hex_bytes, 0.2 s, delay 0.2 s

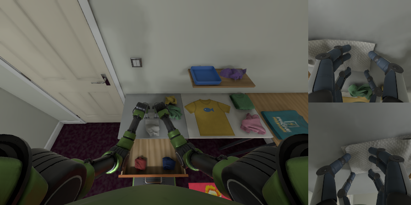R 16 863 462, -12 99 -4, 1 -4 -100, 42, tips 0 -30 146, 12 29 147, -12 29 146. L -64 864 461, 12 99 -3, -1 4 100, 41, tips 0 30 145, 12 -28 147, -12 -29 146. Base. Head 0 55. Camera 1693, 0 82 57, 100 0 0

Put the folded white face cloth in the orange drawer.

7F97FA806800800800A9F800800800800800800800800800800800800800800800AAD800800800800800800800800800800800800800800
